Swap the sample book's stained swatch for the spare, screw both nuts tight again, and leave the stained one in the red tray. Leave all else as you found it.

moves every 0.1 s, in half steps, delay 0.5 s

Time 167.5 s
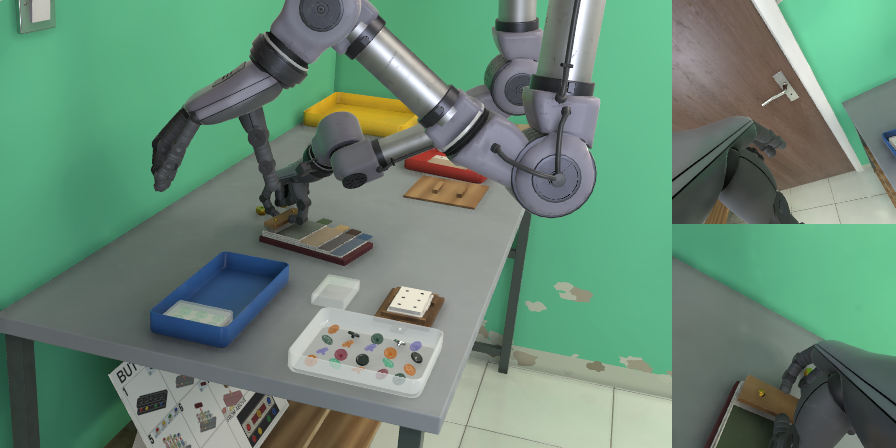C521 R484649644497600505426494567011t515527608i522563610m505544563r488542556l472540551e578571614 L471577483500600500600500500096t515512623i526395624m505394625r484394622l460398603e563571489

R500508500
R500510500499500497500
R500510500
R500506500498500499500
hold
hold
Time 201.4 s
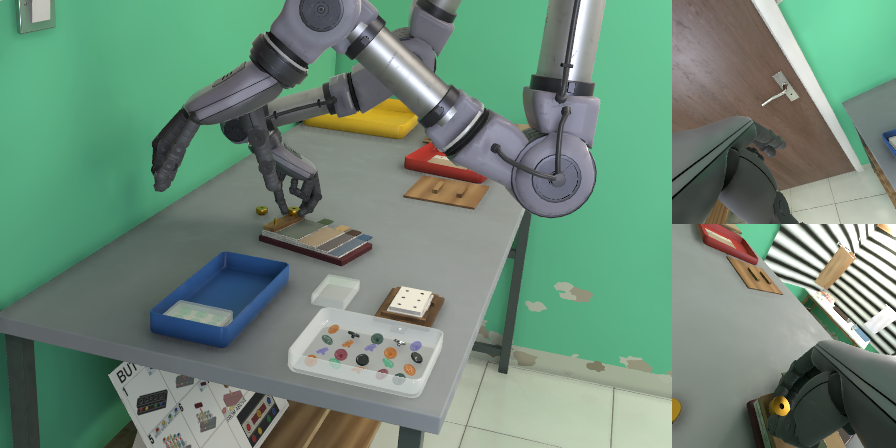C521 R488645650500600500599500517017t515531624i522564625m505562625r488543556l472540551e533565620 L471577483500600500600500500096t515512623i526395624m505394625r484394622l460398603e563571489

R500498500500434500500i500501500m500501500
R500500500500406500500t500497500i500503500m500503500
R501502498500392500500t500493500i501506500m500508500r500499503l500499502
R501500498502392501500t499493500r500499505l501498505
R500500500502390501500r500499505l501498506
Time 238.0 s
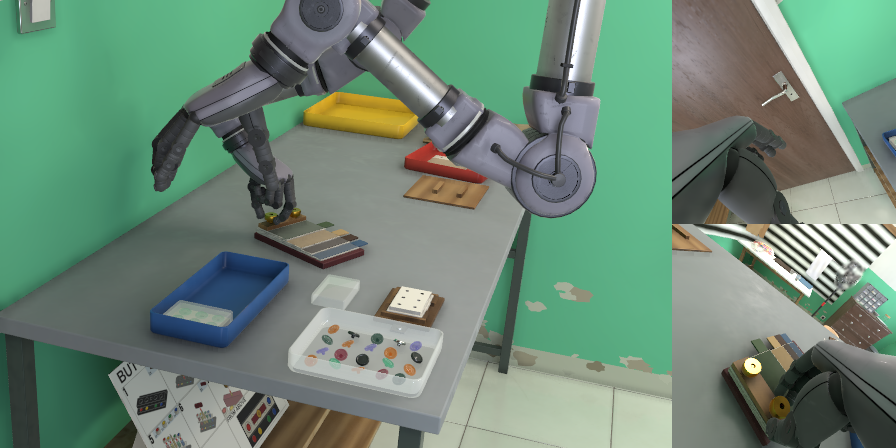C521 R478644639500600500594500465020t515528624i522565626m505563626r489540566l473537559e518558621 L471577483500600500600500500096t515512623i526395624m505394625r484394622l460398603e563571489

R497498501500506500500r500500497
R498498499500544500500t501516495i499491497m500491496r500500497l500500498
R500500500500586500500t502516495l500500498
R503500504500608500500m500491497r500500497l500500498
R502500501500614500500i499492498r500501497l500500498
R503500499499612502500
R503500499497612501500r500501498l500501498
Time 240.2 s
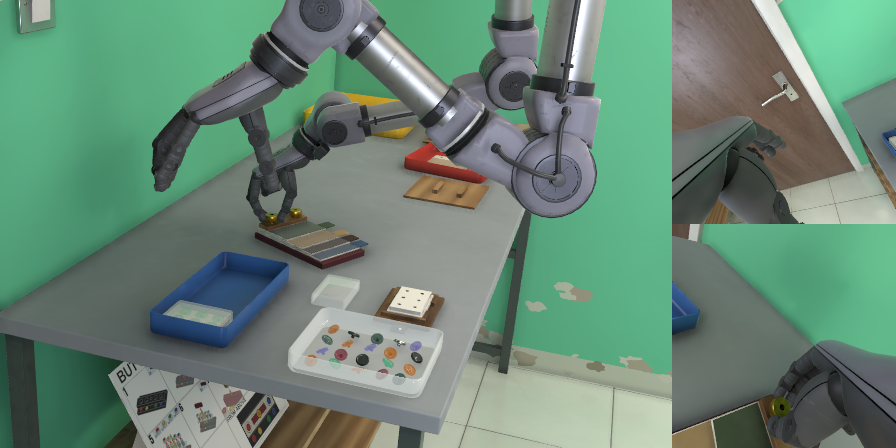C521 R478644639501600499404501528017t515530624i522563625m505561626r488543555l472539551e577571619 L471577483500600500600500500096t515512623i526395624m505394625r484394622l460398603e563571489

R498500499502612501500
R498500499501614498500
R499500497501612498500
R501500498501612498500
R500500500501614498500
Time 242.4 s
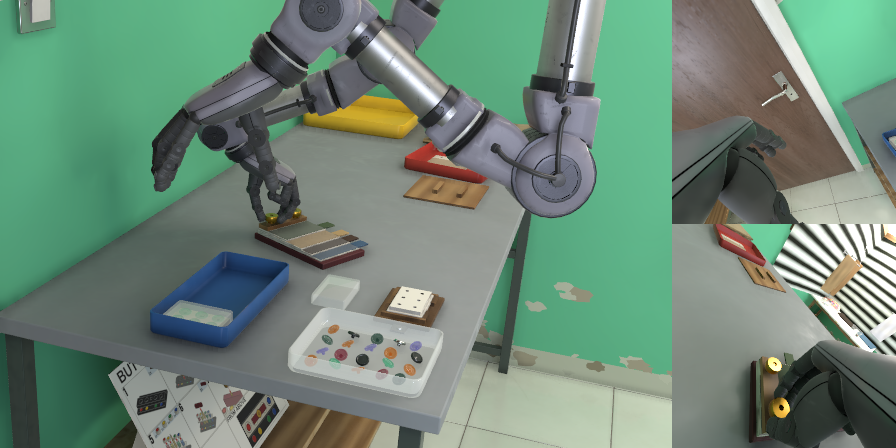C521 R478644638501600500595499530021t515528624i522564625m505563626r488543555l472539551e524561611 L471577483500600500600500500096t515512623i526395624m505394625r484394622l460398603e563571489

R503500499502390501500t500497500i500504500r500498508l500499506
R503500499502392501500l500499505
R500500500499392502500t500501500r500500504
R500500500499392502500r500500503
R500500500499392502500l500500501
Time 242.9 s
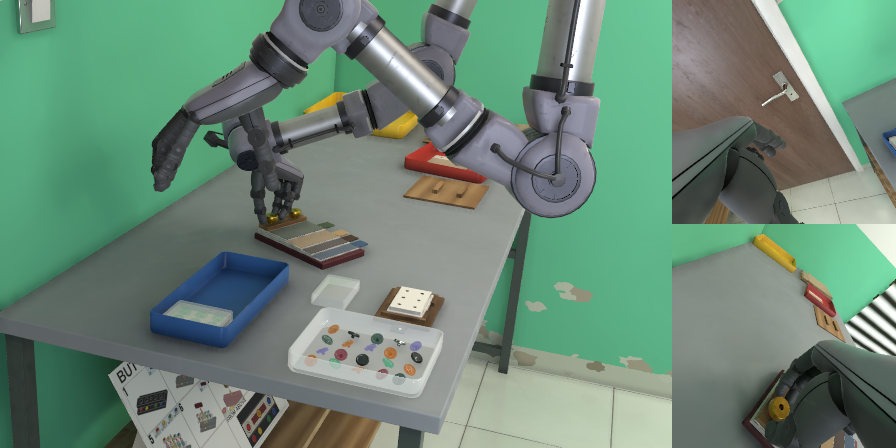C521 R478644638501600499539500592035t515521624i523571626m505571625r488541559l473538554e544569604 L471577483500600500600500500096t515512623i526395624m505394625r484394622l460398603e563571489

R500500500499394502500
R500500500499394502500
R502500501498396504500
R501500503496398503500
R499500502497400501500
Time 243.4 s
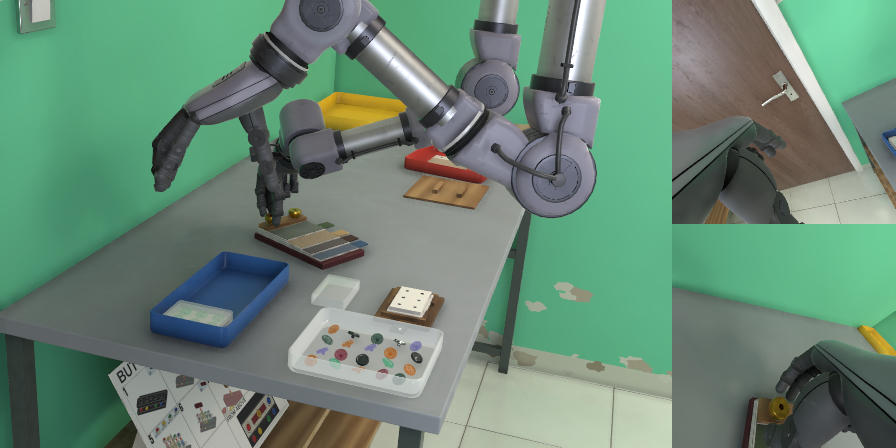C521 R478644638502600500445501584035t515522624i523572626m505572625r489540566l473537559e569572607 L471577483500600500600500500096t515512623i526395624m505394625r484394622l460398603e563571489

R497498501497398501500
R498498499497398501500
R497498501496392498500
R497498501496392498500
R497496501496392500500
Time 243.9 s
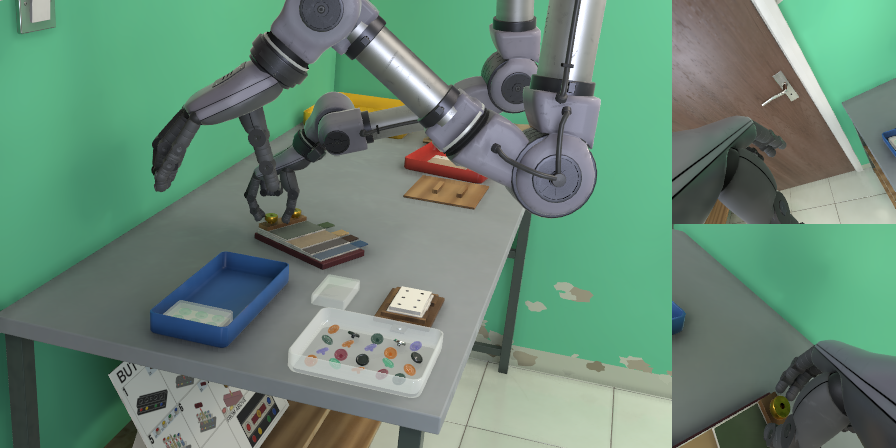C521 R479644638501600501400501505035t515522624i523572626m505572625r489540566l473537559e578570623 L471577483500600500600500500096t515512623i526395624m505394625r484394622l460398603e563571489

R497498501496390498500
R497498501496390498500
R496498498497390496500
R498498499497392496500
R498498499497392496500
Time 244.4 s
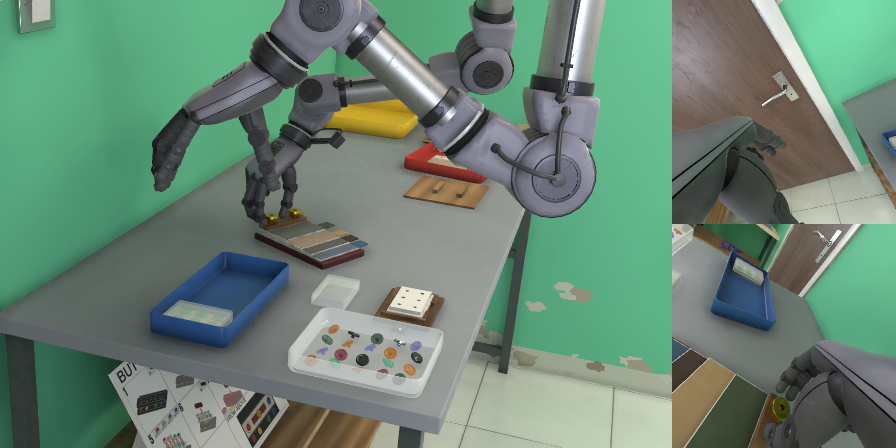C521 R479644638500600502439502421035t515522624i523572626m505572625r489540566l473537559e565566641 L471577483500600500600500500096t515512623i526395624m505394625r484394622l460398603e563571489

R498496499500390496500
R499496497502390496500
R497498496502392496500
R499498497500398496500
R499496497500434496500
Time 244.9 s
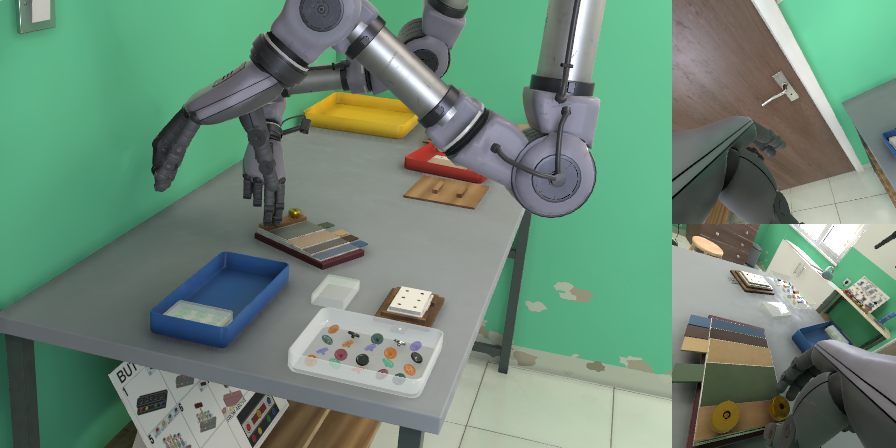C521 R478644639499600500532501405035t515522624i523572626m505572625r489540566l473537559e536563636 L471577483500600500600500500096t515512623i526395624m505394625r484394622l460398603e563571490

R501498498501474498500
R502500501503496499500
hold
Rt500501500i500498500m500498500
R499502502t500505500i499494500m500495500
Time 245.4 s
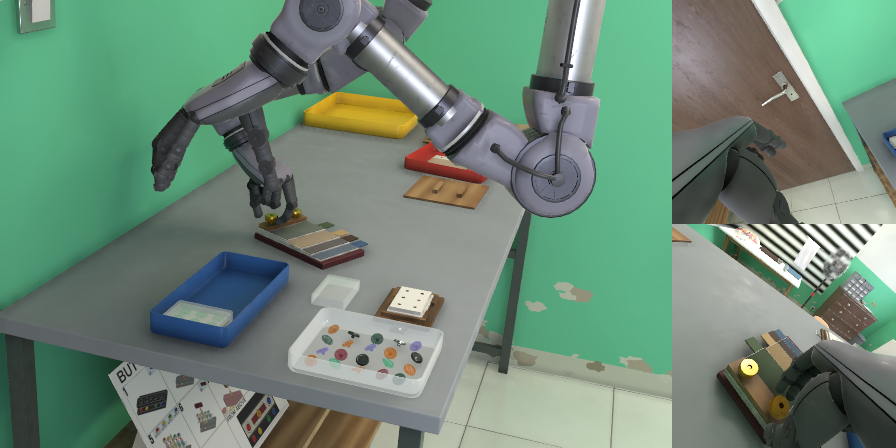C521 R478644638500600499593500464035t515522624i523572626m505572625r489540566l473537559e518558622 L470577483500600500600500500096t515512623i526395624m505394625r484394622l460398603e563571490

Rm500495500
R499502502t500504500i499494500m500495500
Rt500504500i499494500m500495500
Rt500504500i499494500m500495500
Rt500504500i500499500m500494500
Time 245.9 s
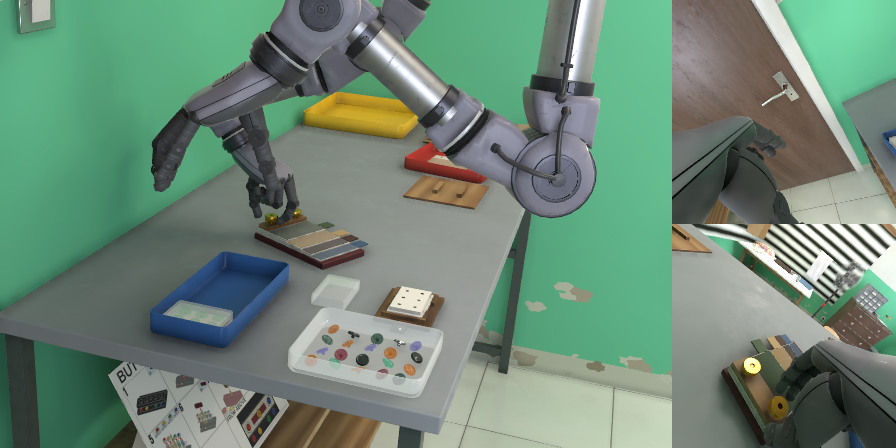C521 R478644638500600500594500466032t515523624i523570626m505570626r489540566l473537559e518558621 L471577483500600500600500500096t515512623i526395624m505394625r484394622l460398603e563571489

Rt500504500i500500499m500499500
Rt500503499i500494499m500498499
Rt501509497i499490497m500495497r500500497l500500498
Rt501510497i499489498m500493497
Rt501512497m500493497r500500497l500500497
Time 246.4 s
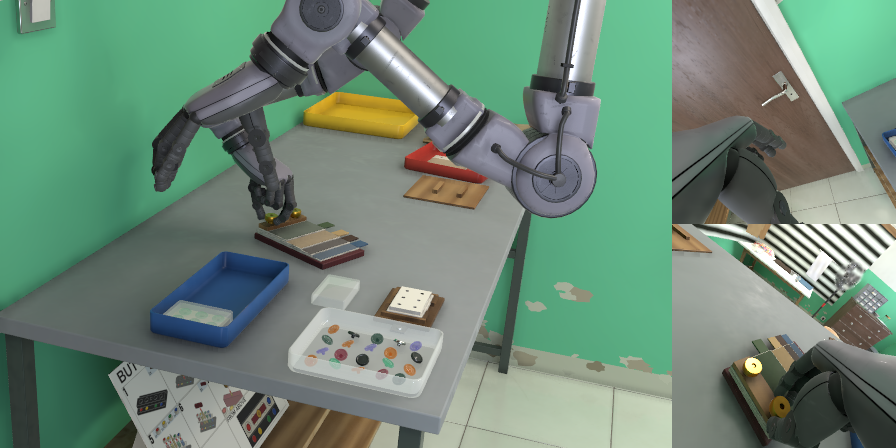C521 R478644638500600500594500465020t515529625i522565626m505563626r489540566l473537559e518557621 L471577483500600500600500500096t515512623i526395624m505394625r484394622l460398603e563571489

R500498500500508500500m500494498r500500497
R500500500500544500500i499491497l500500498
R500500500500586500500t501513496r500500497l500500498
R502500501499606502500t502514496r500500497l500500498
R502500501499614502500t503516495i499491497m500493497l500500498
R502500501499614502500t503517495i499490497r500501497l500501498
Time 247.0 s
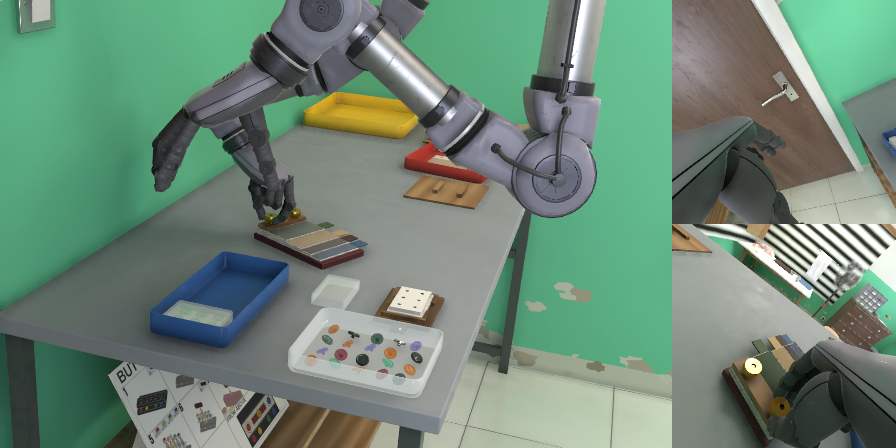C521 R478644638500600500594500465017t515530624i522563626m505562625r489540563l473538557e518557621 L471577483500600500600500500096t515512623i526395624m505394625r484394622l460398603e563571489

R503500499499612502500l500501498
R503500499497614501500l500501498
R503500499496610503500r500501499
R503500499498614504500
R504500497499612502500t504518495r500501499l500501499
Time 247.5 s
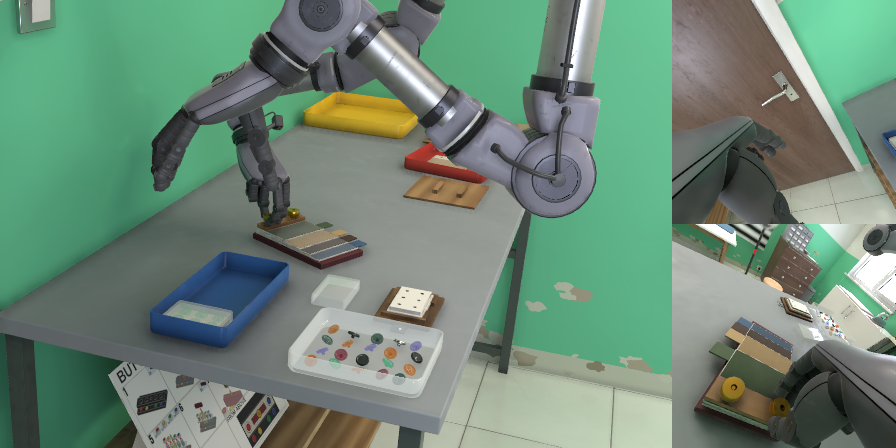C521 R478644638500600501539501408017t514530624i522562626m505562625r489540559l473538554e535563636 L471577483500600500600500500096t515512623i526395624m505394625r484394622l460398603e563571489

R502500496499614502500
R502500496501614503500
R502500496501606503500
R502500496501600503500
R502500496503600504500
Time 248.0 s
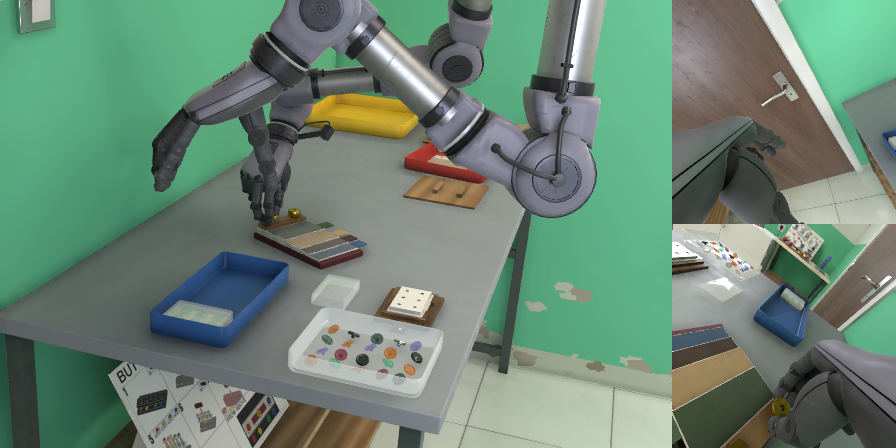C521 R478644638501600501442501418017t514530624i522562626m505562625r488542556l473539552e564566641 L471577483500600500600500500096t515512623i526395624m505394625r484394622l460398603e563571489

R500500496504600502500
R500500496502600501500
R499500497502602501500
R499502497504606500500
R499500497503608499500
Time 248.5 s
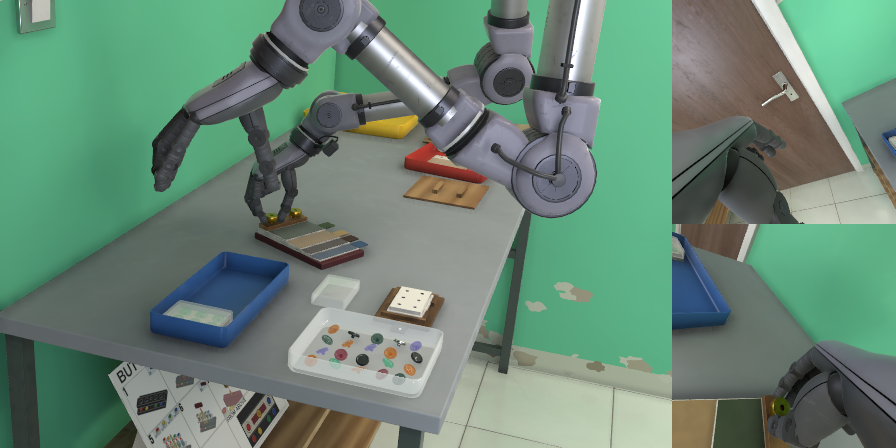C521 R478644638501600499400501501017t515530624i522562626m505562625r488543556l472540551e578570623 L471577484500600500600500500096t515512623i526395624m505394625r484394622l460398603e563571489

R499500497502612501500
R499500497503614499500
R499500497503614499500
R499500497501612498500
R499500497501612498500
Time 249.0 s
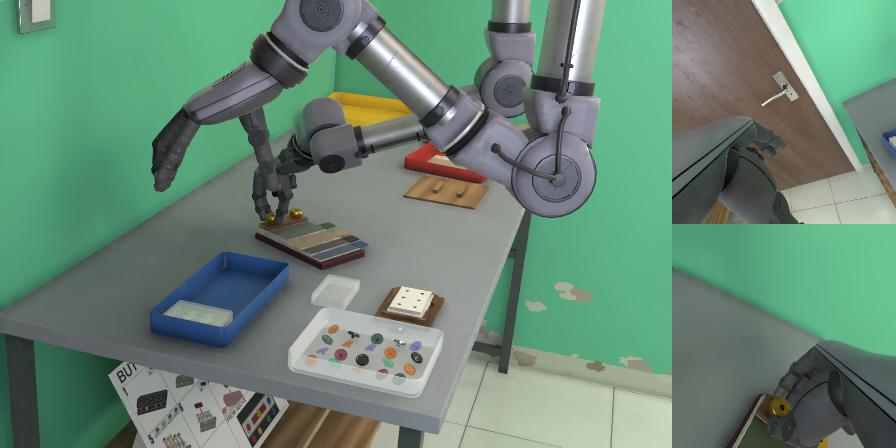C521 R479645638500600500441501581017t515530624i522562626m505562625r488543556l472540551e568572607 L471577483500600500600500500096t515512623i526395624m505394625r484394622l460398603e563571490

R501500498499614497500
R501500498499614497500
R500500500499612497500
R501500498499598497500
R501500498499556497500
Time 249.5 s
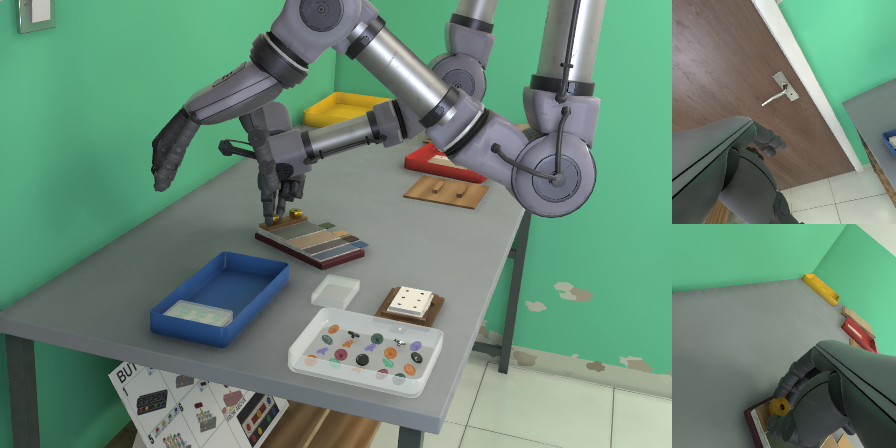C521 R478645638499600500538500593017t515530624i522562626m505562625r488543556l472540551e543569604 L471577483500600500600500500096t515512623i526395624m505394625r484394622l460398603e563571489

hold
hold
Rt501517494l500501500
hold
Rt501510497i500494498m500496499
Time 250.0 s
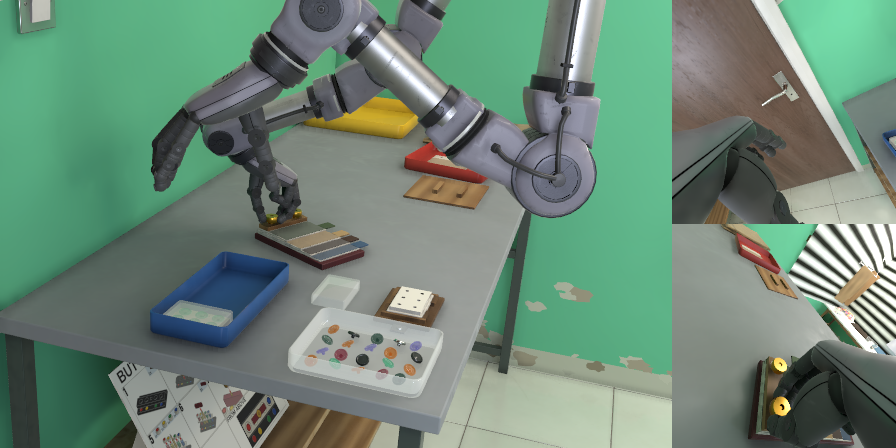C521 R478645638500600501597500525017t516530624i522563626m505562625r488543556l472540551e523561612 L470577484500600500600500500096t515512623i526395624m505394625r484394622l460398603e563571489

R501498498500498500500t500501500i500499500m500499500l500499500
R500496500500490500500t501500500i500501500m500501500
R500496500500476500500t500499500i500501500
R500498500500452500500i500501500m500501500
R501500498500422500500t500499500i500501500m500501500
R501500498500400500500t500496500i500504500m500505500
R501500498500392500500t500492499i501508499m500509499r500498504l500499504
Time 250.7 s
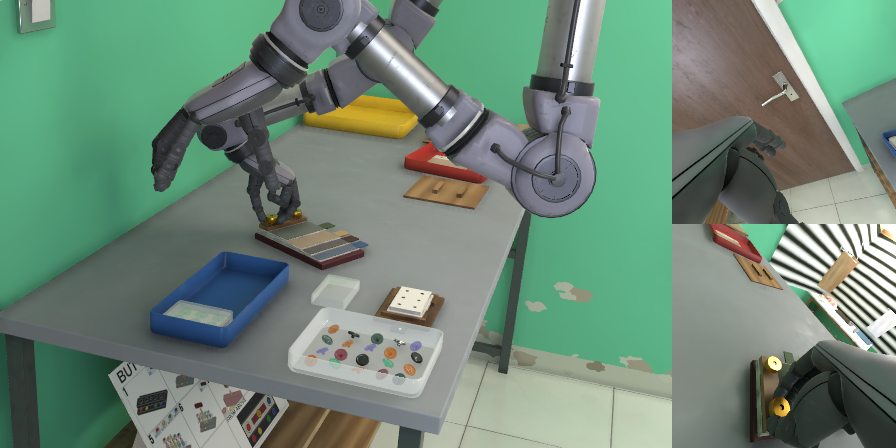C521 R479644638500600500597499523019t516529625i522563626m505562626r488543556l472540551e523561612 L471577483500600500600500500096t515512623i526395624m505394625r484394622l460398603e563571489

R500500500502390501500t499494500m500508500r500497506l501498505
R500500500501392503500t499497500r500498508l501498505
R500502500499390502500i500501500m500501500l500499505
R500502500499390502500r500500504
R500500500501390503500
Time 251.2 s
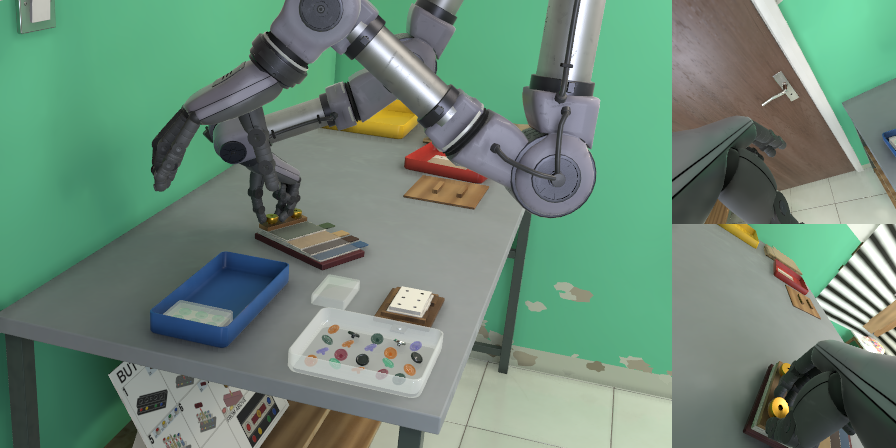C521 R478644638501600500565500576025t516526625i522567626m505566625r488542556l472539551e539568604 L471577483500600500600500500096t515512623i526395624m505394625r484394622l460398603e563571489

R503500499501390503500
R502500501499392502500r500500501l500500501
R499498502499394502500
R499498502499394502500
R499498502497400501500
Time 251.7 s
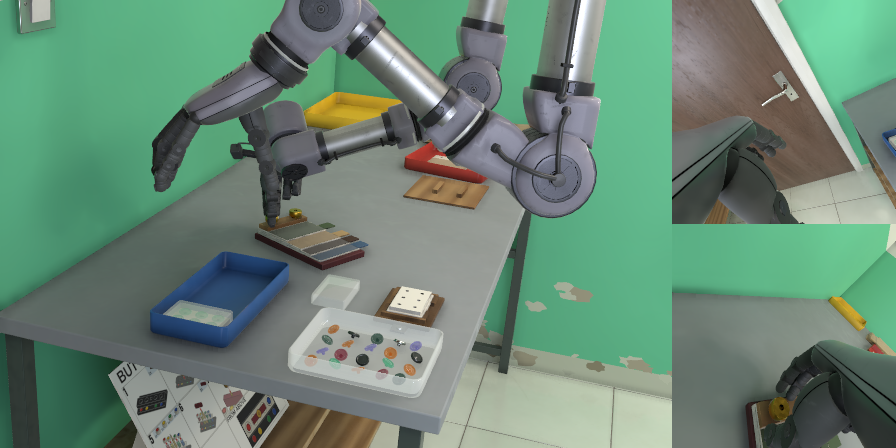C521 R478644638501600500473501596036t515521624i523572625m505572625r489540565l473537559e565572605 L471577483500600500600500500096t515512623i526395624m505394625r484394622l460398603e563571489

R499498502497400501500
R497498501497400501500
R500500500497396501500
R497498501496396500500
R497496501496392500500
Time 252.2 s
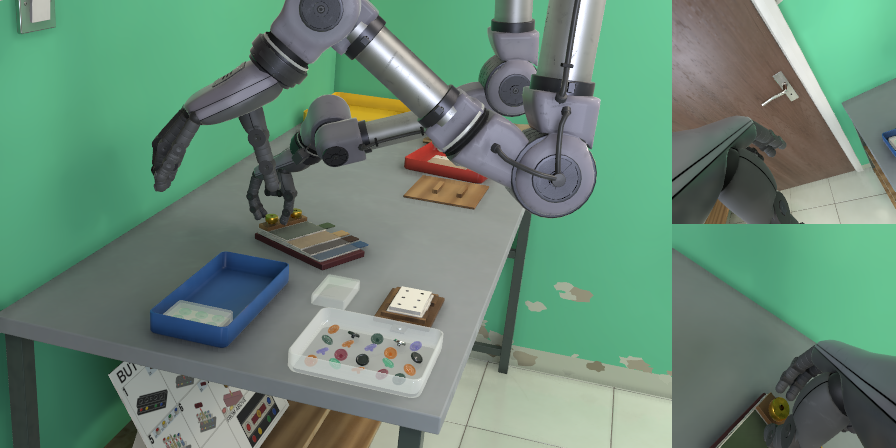C521 R479644638501600501405501532035t515522624i523572625m505572625r489540566l473537560e577571618 L471577483500600500600500500096t515512623i526395624m505394625r484394622l460398603e563571489

R496496500496390498500
R497498501496390498500
R497498501496392498500
R497496501497392496500
R496496498497392496500
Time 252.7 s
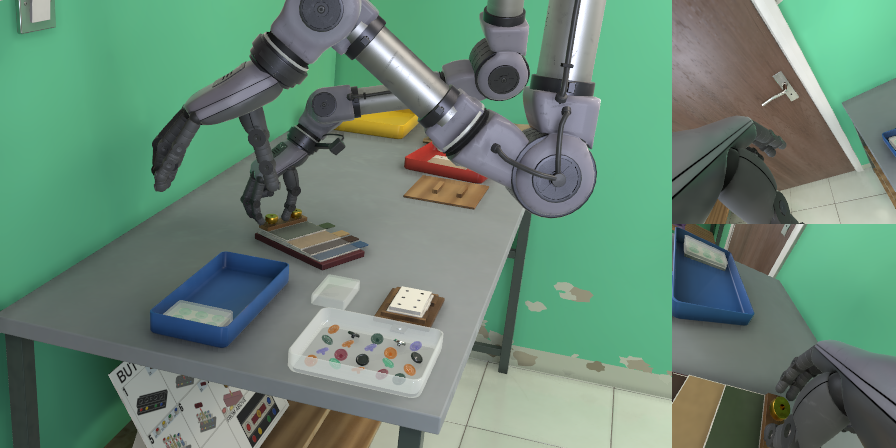C521 R479645638500600502418501443035t515522624i523572625m505572625r489540566l473537560e569567639 L471577483500600500600500500096t515512623i526395624m505394625r484394622l460398603e563571489

R496498498497392496500
R498498499499390497500
R498496499502390496500
R498498499502390496500
R498498499502398496500
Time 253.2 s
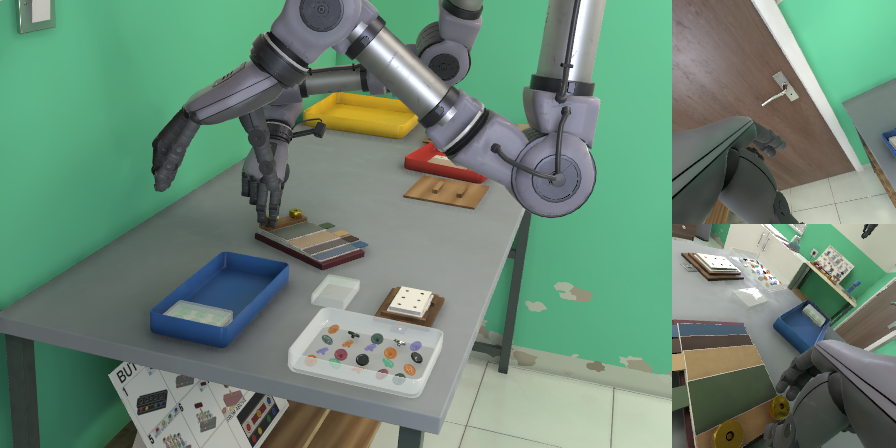C521 R478644638499600501503501400035t515522624i523572625m505572625r489540566l473537560e541564638 L471577484500600500600500500096t515512623i526395624m505394625r484394622l460398603e563571490

R499496497502436496500
R501498498501474498500
hold
hold
R500502500501500498500t500502500i500498500m500499500
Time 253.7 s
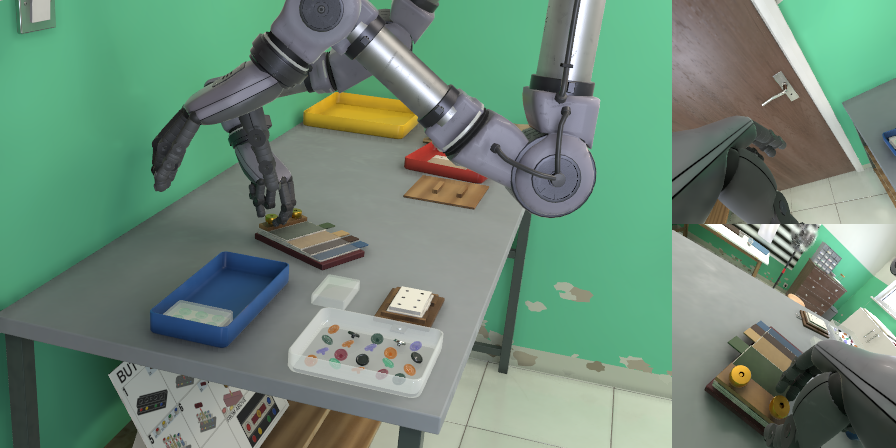C521 R478644638499600500585501447035t515522624i523572625m505572625r489540566l473537560e520558623 L470577483500600500600500500096t515512623i526395624m505394625r484394622l460398603e563571490

Rt500505500i500495500m500496500
R500502500t500505500
Rt500505500i499495500m500496500
Rt500504500i499495500m500496500
Rt500504500i499495500m500496500
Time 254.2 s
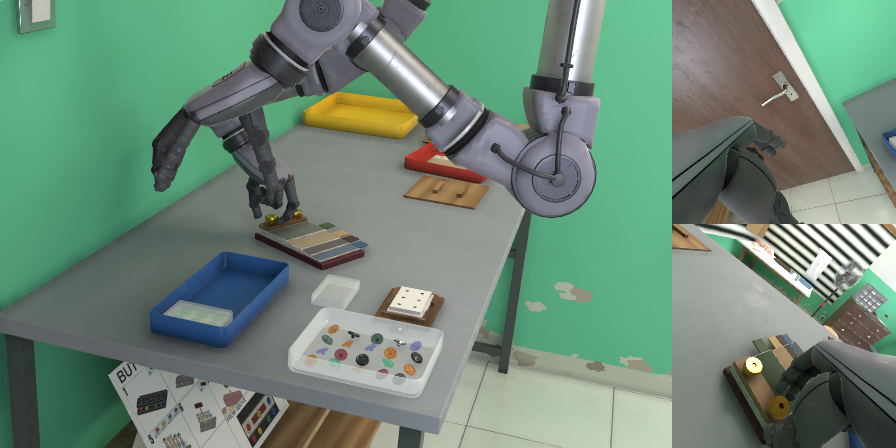C521 R478644638500600500594500465035t515522624i523572625m505572625r489540566l473537560e518557621 L471577483500600500600500500096t515512623i526395624m505394625r484394622l460398603e563571489

Rt500504500i500499500m500496500
Rt500504500m500496500
Rt500499500m500495500
Rt500505499i499494499m500498499l500500499
Rt501510497i499491498m500496498r500500497l500500498
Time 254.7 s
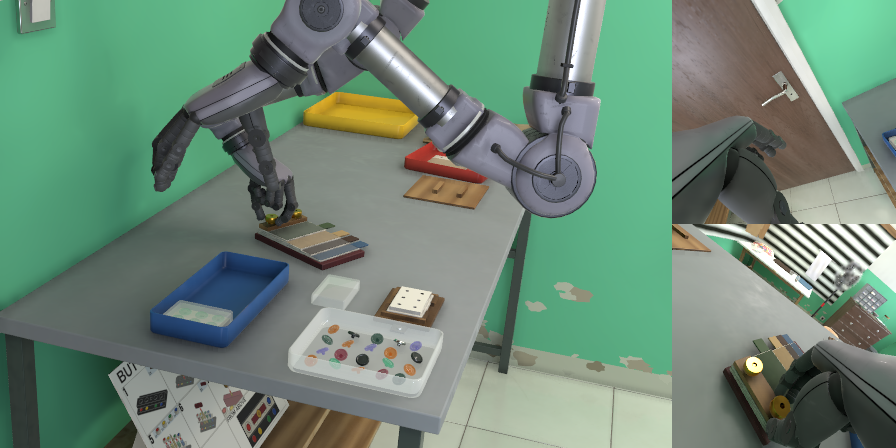C521 R478645638501600500594500465023t515528624i522566626m505566625r489540566l473537560e518557621 L471577483500600500600500500096t515512623i526395624m505394625r484394622l460398603e563571489

R500500500502508501500t501514496i499491498m500495497l500500497
R500500500502544501500t501512497r500500497
R500500500500586500500r500500497l500500497
R501500503499608502500t502512496r500500497
R502500501499612502500t503514496i499491498m500494498l500500498
R503500499499612502500t503515495i499490497m500493497r500500497l500500498
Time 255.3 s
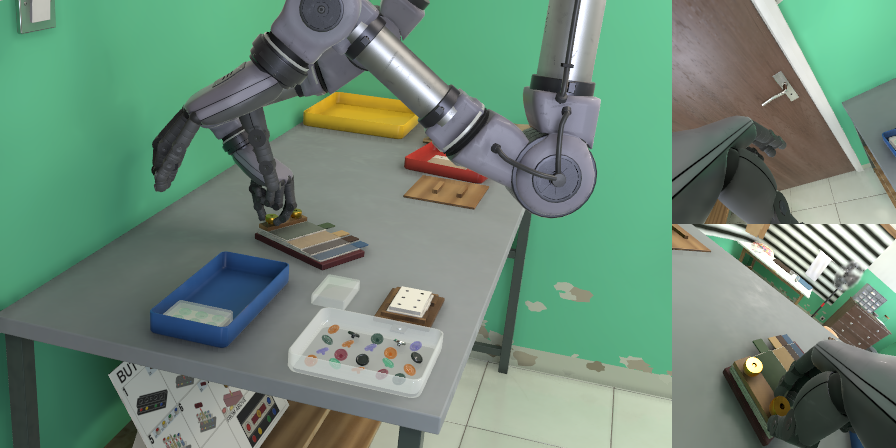C521 R478645638500600501593500463018t515531624i522564626m505563625r489540564l473537558e518558621 L471577483500600500600500500096t515512623i526395624m505394625r484394622l460398603e563571489

R503500499499612502500t503517495l500501498
R503500499499612502500r500501497l500501498
R503500499498612504500l500501498
R501500498498614504500
R501500498498614504500m500494498r500501499l500501499
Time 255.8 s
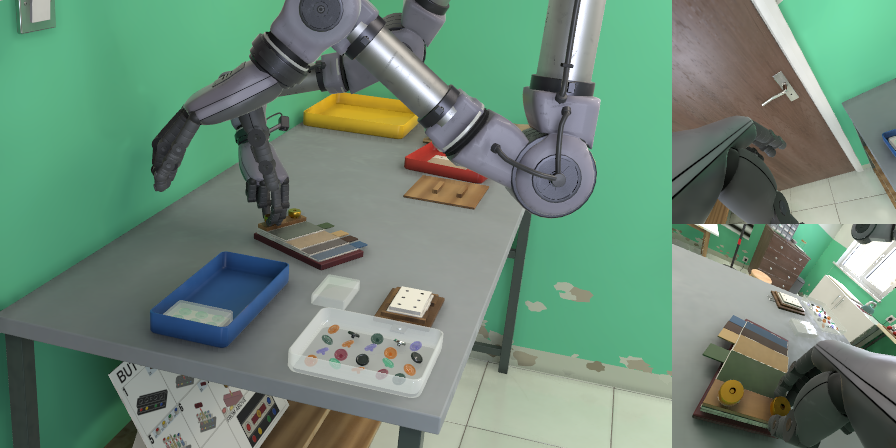C521 R478645638501600502529502404017t515531624i522563626m505563625r489540560l473537554e535563635 L471577483500600500600500500096t515512623i526395624m505394625r484394622l460398603e563571489

R501500498499612502500
R501498498501612503500
R501498498503606504500r500502499l500501499
R501498498503602504500
R499498497503600504500
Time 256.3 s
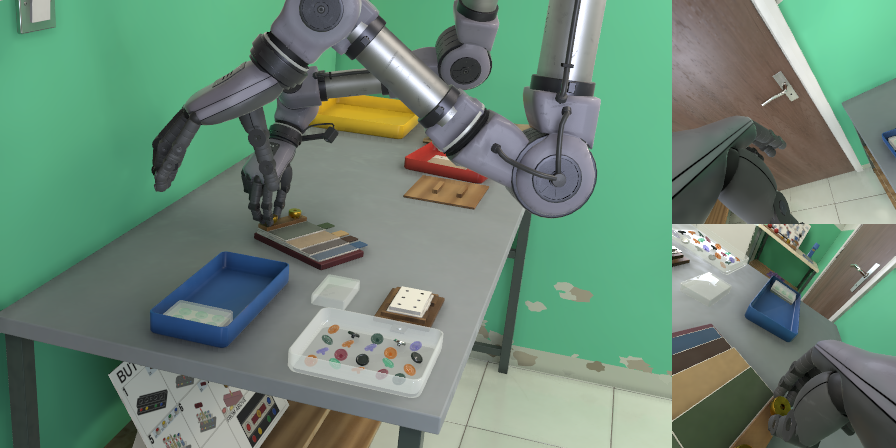C521 R478645638502600501434502425017t515531624i522563626m505563624r488541557l473539552e565567641 L471577483500600500600500500096t515512623i526395624m505394625r484394622l460398603e563571489

R499500497503596504500
R497500496504598502500
R499498497502602501500
R499498497502606501500
R498500499502610501500
